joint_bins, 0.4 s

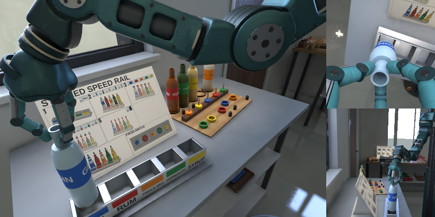R joints -31 47 66 11 -67 162, 612 337 290, 13 6 -99, -66 -74 -13, 19, tips 0 -18 151, 16 9 152, -15 9 152. Torso joints 811. Base. Camera 293 481 503, 42 -74 -52, -89 -46 -6

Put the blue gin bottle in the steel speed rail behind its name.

128 128 124 128 132 128 8 128 128 128 128 128 128 128 128 128 128 128 128 128
